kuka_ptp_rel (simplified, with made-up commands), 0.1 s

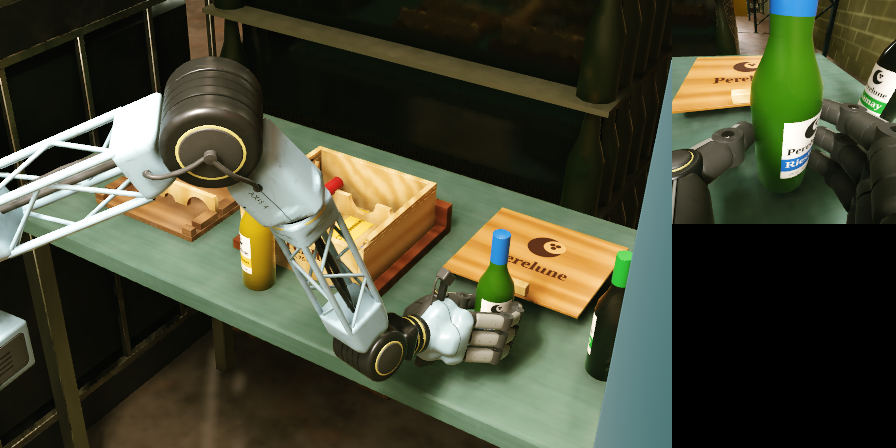R joints 64 58 14 103 139 51 -87, 692 -606 964, 90 -33 -28, -34 -94 0, 56, tips 0 -41 175, 30 38 178, 0 39 178, -30 37 178. Torso joints 586. Base. Camera -517 -1005 1943, 73 42 -54, 49 -87 0

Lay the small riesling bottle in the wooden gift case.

PTP_REL {A1 -0.55, A2 -1.93, A3 -0.07, A4 0.58, A5 0.51, A6 -2.16, A7 -0.01}
GRIP(41.2)
